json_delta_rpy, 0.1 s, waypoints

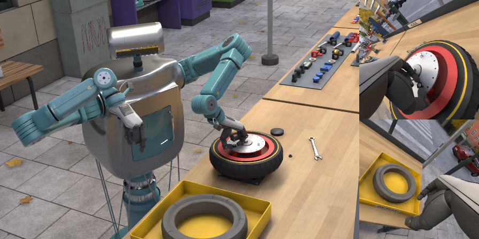R 448 -259 271, 0 0 -100, 100 -1 0, 32, tips 16 15 124, 15 79 126, 6 44 74. L 484 129 115, 0 0 -100, -19 -98 0, 8, tips 17 -30 106, 18 -63 108, 7 -43 74. Base. Camera 1645 -962 1020, -72 53 -44, 62 78 -8

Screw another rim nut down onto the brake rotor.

{"right": {"position": {"x": 0.0, "y": -0.2, "z": -0.1}, "grip": 0.32, "thumb": {"thumb_x": 0.1, "thumb_y": 0.2, "thumb_z": -0.5}, "middle": {"middle_x": 0.0, "middle_y": 0.0, "middle_z": -1.6}}, "left": {"position": {"x": -0.1, "y": 0.2, "z": 0.5}, "rotation": {"roll": 0.0, "pitch": 0.0, "yaw": -4.5}, "grip": 0.02, "thumb": {"thumb_x": 0.0, "thumb_y": -4.4, "thumb_z": -0.1}, "index": {"index_x": 0.0, "index_y": 5.0, "index_z": 0.0}, "middle": {"middle_x": 0.0, "middle_y": 0.0, "middle_z": 0.1}}, "base": {"forward": 0.2, "left": 0.0, "turn_left": 0.0}}
